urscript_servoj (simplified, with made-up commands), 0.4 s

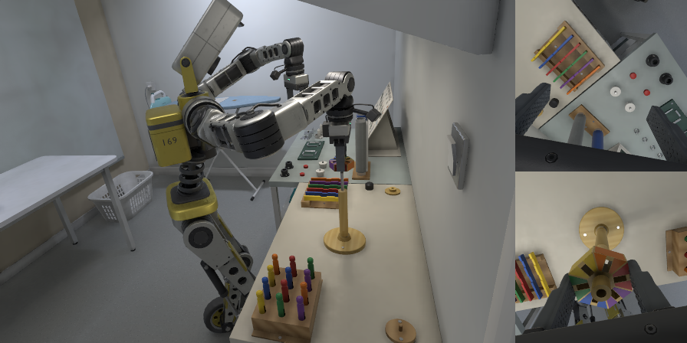R joints -43 100 54 112 -79 97 66, 360 -384 263, 0 0 -100, -58 -82 0, 57. L joints 112 12 -88 88 111 -97 78, 403 -9 338, 0 0 -100, 0 100 0, 110. Torso joints 437. Base. Camera -61 -1116 628, 22 89 -40, 94 -30 -13
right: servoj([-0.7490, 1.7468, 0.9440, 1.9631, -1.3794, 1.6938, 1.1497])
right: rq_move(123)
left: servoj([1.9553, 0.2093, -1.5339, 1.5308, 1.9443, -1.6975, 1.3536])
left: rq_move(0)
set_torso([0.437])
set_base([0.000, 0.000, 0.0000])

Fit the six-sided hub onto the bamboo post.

right: servoj([-0.7590, 1.7428, 0.9323, 1.9669, -1.3913, 1.6758, 1.1487])
right: rq_move(146)
set_base([0.000, 0.000, 0.0001])
